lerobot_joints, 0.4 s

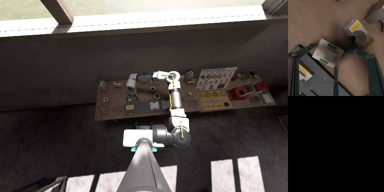R joints 92 6 -113 86 -88 67 -35, 441 119 18, 0 1 -100, 42 -91 -1, 110, tips 0 -89 199, 41 24 200, -41 23 200. Torso joints 401. Base. Camera 47 -3 1060, 36 1 -93, 1 -100 0
{"j1.pos": 91.9, "j2.pos": 5.9, "j3.pos": -112.6, "j4.pos": 86.4, "j5.pos": -87.8, "j6.pos": 67.2, "j7.pos": -35.1, "grip.pos": 63, "thumb_x.pos": 0.0, "thumb_y.pos": -89.5, "thumb_z.pos": 199.2, "index_x.pos": 41.0, "index_y.pos": 23.5, "index_z.pos": 199.6, "middle_x.pos": -40.5, "middle_y.pos": 23.3, "middle_z.pos": 199.6, "t1.pos": 400.9, "forward.pos": 0.0, "left.pos": 0.0, "turn_left.pos": 0.0}

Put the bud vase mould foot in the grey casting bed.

{"j1.pos": 91.9, "j2.pos": 5.8, "j3.pos": -112.6, "j4.pos": 86.3, "j5.pos": -87.9, "j6.pos": 67.1, "j7.pos": -35.0, "grip.pos": 46, "thumb_x.pos": 0.0, "thumb_y.pos": -80.5, "thumb_z.pos": 199.2, "index_x.pos": 26.0, "index_y.pos": 14.5, "index_z.pos": 199.6, "middle_x.pos": -25.5, "middle_y.pos": 14.3, "middle_z.pos": 199.6, "t1.pos": 400.9, "forward.pos": 0.0, "left.pos": 0.0, "turn_left.pos": 0.0}
